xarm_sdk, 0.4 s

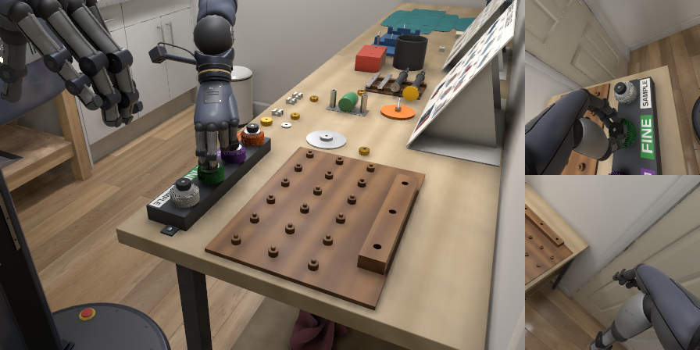R 440 -277 332, 0 0 -100, 100 0 0, 96, tips 15 -12 123, 21 106 124, 4 106 125, -13 107 122, -28 104 102. L 410 84 74, -1 1 -100, -32 95 1, 17, tips 17 -31 124, 23 -62 125, 6 -63 125, -10 -40 61, -21 -39 55. Base. Camera 703 -587 472, -24 83 -51, 96 27 -1
right.set_servo_cartesian([439.7, -277.3, 331.6, -180.0, 0.0, 90.0])
right.set_gripper_position(850)
right.move_thumb(14.9, -12.0, 123.1)
right.move_index(21.1, 105.7, 124.2)
right.move_middle(3.9, 106.3, 125.3)
right.move_ring(-12.5, 106.7, 121.6)
right.move_little(-28.2, 104.4, 102.2)
left.set_servo_cartesian([410.1, 83.7, 73.9, 179.5, -0.2, -161.3])
left.set_gripper_position(149)
left.move_thumb(16.6, -30.6, 124.1)
left.move_index(23.4, -62.2, 124.7)
left.move_middle(6.0, -62.6, 124.7)
left.move_ring(-9.5, -39.9, 60.9)
left.move_little(-20.7, -39.3, 55.1)
base.move(0.0, 0.0, 0.0)

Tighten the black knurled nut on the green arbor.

right.set_servo_cartesian([439.7, -277.6, 331.3, -180.0, 0.0, 90.0])
left.set_servo_cartesian([411.1, 82.6, 74.9, 179.8, 0.1, -187.9])
left.set_gripper_position(20)
left.move_thumb(16.6, -57.0, 113.8)
left.move_index(21.3, -48.8, 120.1)
left.move_middle(5.8, -49.9, 118.9)
left.move_ring(-9.5, -40.9, 57.1)
left.move_little(-20.8, -39.9, 52.3)
